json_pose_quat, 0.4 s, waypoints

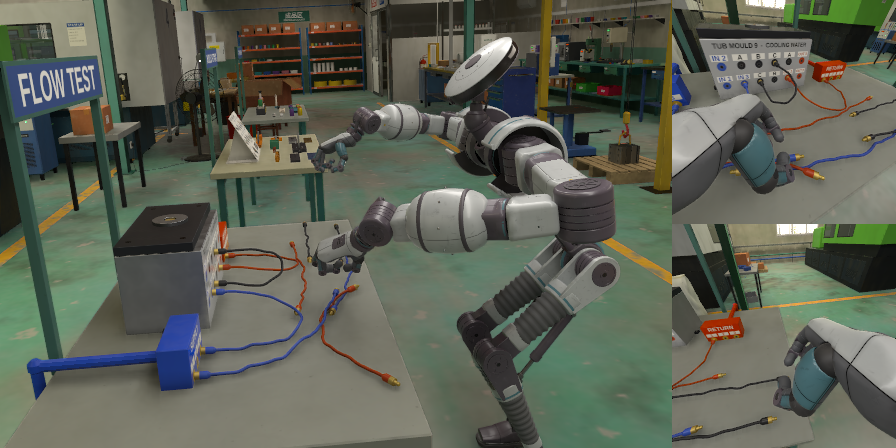R 600 -405 199, 23 50 -84, 91 -42 0, 10, tips 24 37 133, 26 80 135, 9 54 93. L 634 325 83, -11 -56 -82, -98 18 1, 10, tips 24 -37 133, 26 -80 135, 9 -54 93. Base. Camera 756 1872 667, -7 -96 -28, -99 9 -5
{"right": {"position": [0.600, -0.405, 0.199], "rotation": [0.155, -0.806, -0.518, -0.240], "gripper": 0.010, "thumb": [0.024, 0.037, 0.133], "index": [0.026, 0.080, 0.135], "middle": [0.009, 0.054, 0.093]}, "left": {"position": [0.634, 0.325, 0.083], "rotation": [0.229, 0.612, -0.733, 0.187], "gripper": 0.010, "thumb": [0.024, -0.037, 0.133], "index": [0.026, -0.080, 0.135], "middle": [0.009, -0.054, 0.093]}, "base": [0.000, 0.000, 0.000]}

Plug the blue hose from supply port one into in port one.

{"right": {"gripper": 0.011, "index": [0.026, 0.079, 0.135], "middle": [0.009, 0.055, 0.094]}, "left": {"position": [0.627, 0.329, 0.049], "gripper": 0.011, "thumb": [0.024, -0.036, 0.133], "index": [0.026, -0.079, 0.135]}}
